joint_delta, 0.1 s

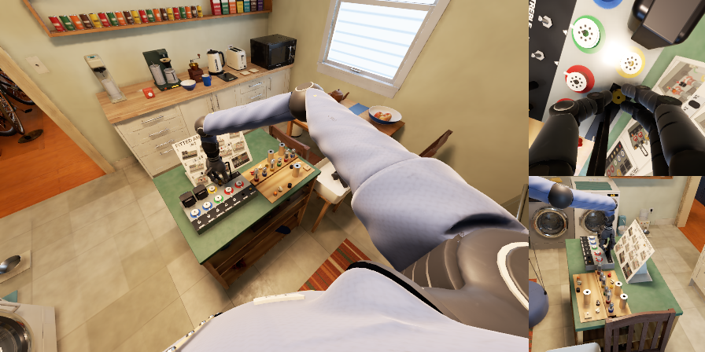R joints 84 13 -108 77 -69 -1 108, 836 39 928, 0 1 -100, 68 73 0, 12, tips 0 -19 176, 15 16 177, -15 17 178. Torso joints 902. Base. Head -17 49. Camera 150 -12 1718, 62 -20 -76, -29 -96 1

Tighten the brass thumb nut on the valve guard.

R475506546495467469734488t500513495i500490496m500490496 T499
